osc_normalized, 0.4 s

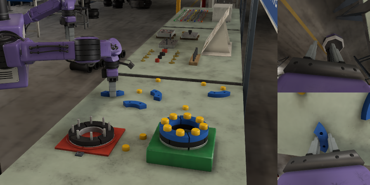R 488 -47 16, 0 0 -100, -14 -99 0, 29. L 350 421 182, 0 0 -100, 26 -97 0, 44. Base. Camera 198 -1514 595, 25 90 -36, 96 -27 0

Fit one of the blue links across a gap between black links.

[-0.072, -0.220, 0.339, -0.004, -0.001, 0.083, 1.00, 0.000, 0.000, 0.000, 0.000, 0.000, 0.000, 0.07, 0.000, 0.000, 0.000]
